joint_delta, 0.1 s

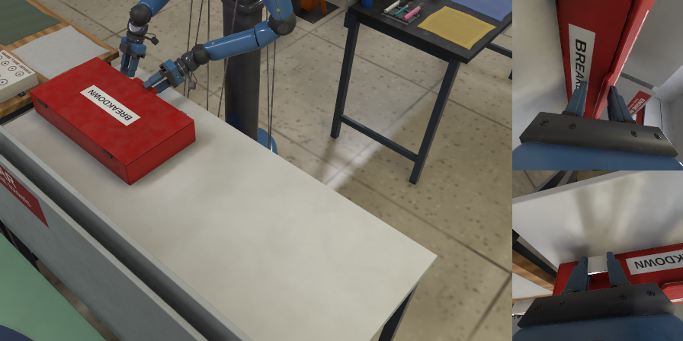R joints -20 -25 113 -9 -64 21, 363 -146 55, 43 1 -90, -1 100 0, 34. L joints -44 -26 97 -76 -25 3, 395 33 88, 88 -29 -38, 40 1 92, 39. Torso joints 827. Base. Camera 1299 1364 1305, -52 -46 -72, -68 73 3

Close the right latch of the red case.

R499497521500485502497 L499500500505499498499 B500500500
